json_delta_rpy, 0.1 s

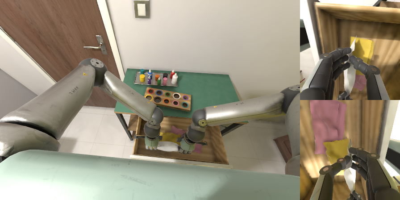R 289 -180 765, -4 0 -100, -100 1 4, 1, tips 0 -7 143, 23 6 146, 0 12 147, -23 6 145. L 292 8 764, -4 -1 -100, 100 -1 -4, 0, tips 0 7 144, 23 -6 145, 0 -11 147, -23 -5 145. Base. Head 5 56. Camera 125 5 1491, 55 5 -83, 9 -100 0

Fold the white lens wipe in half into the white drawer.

{"right": {"position": {"x": 4.6, "y": 0.0, "z": -3.6}, "rotation": {"roll": 0.1, "pitch": -0.2, "yaw": 0.0}, "grip": 0.00}, "left": {"position": {"x": 4.0, "y": 0.1, "z": -2.2}, "rotation": {"roll": 0.1, "pitch": -0.4, "yaw": 0.0}}}
